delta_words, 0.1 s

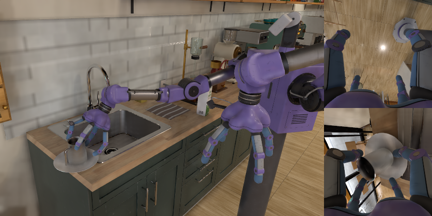R -335 647 1036, -48 80 -37, 88 43 -21, 119, tips 0 -70 179, 70 0 179, 0 69 179, -70 0 179. L 258 445 688, 0 100 0, -24 0 97, 195, tips 0 110 179, 110 0 179, 0 -110 179, -110 0 179. Camera 904, 2 40 92, 100 -5 0

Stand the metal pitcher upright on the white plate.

R right 0 close 1t500501500i500500500m500500500r500500500
